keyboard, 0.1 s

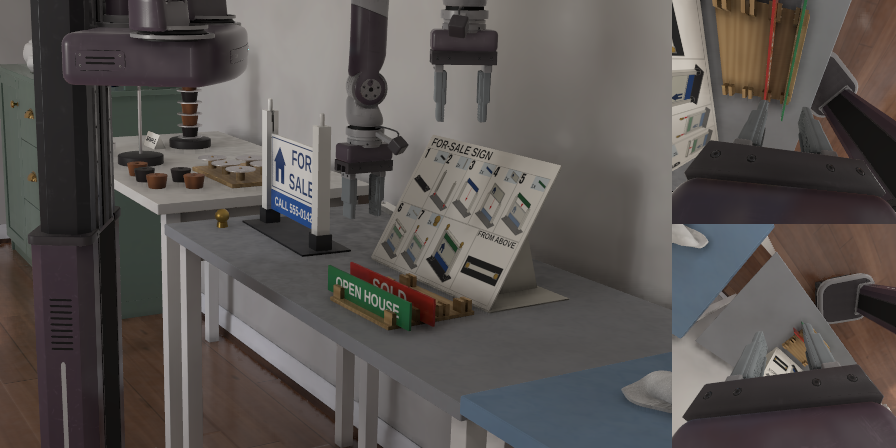R 190 199 1580, 1 100 0, -100 1 2, 51. L 55 418 1890, -1 100 1, -86 0 -50, 44. Base. Camera 602, 0 23 97, 100 -2 0

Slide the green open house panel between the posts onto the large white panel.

L> d2 f8 s10 q1
